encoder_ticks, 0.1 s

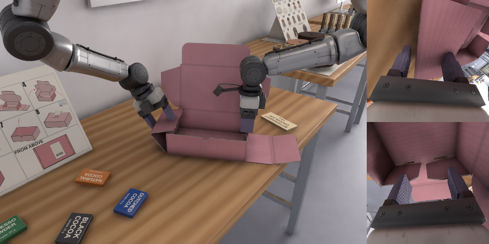R joints -17 31 -61 108 -2 -73 5, 77 -125 889, 0 0 -100, 88 -48 0, 71. L joints 13 39 -76 94 57 -47 18, 196 124 877, -24 -44 -86, -41 -76 50, 62. Torso joints 653. Base. Camera -633 305 1351, 83 -25 -49, -30 -95 -1
1852,2399,1349,3279,2030,1215,2101,71,2191,2486,1183,3119,2698,1516,2252,62,653,0,0,2048

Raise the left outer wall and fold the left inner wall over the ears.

1854,2399,1350,3270,2034,1222,2099,72,2182,2470,1182,3132,2658,1503,2292,60,653,0,0,2048
